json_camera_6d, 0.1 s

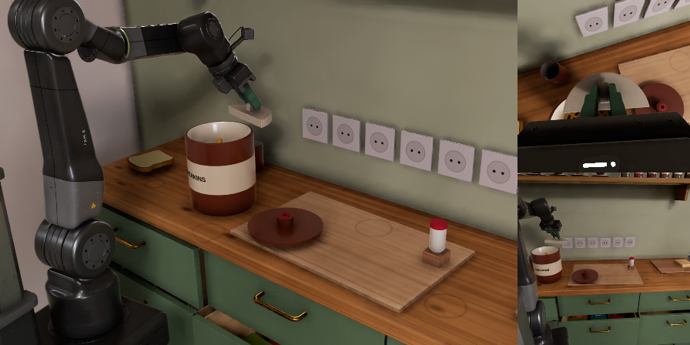R -14 -166 1543, 50 62 61, 56 31 -77, 15. Camera 718, -4 -92 -40
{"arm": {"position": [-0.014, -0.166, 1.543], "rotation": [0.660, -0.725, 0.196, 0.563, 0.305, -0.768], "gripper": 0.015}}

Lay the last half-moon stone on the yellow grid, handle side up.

{"arm": {"position": [-0.048, -0.166, 1.558], "rotation": [0.642, -0.734, 0.220, 0.594, 0.295, -0.748], "gripper": 0.000}}
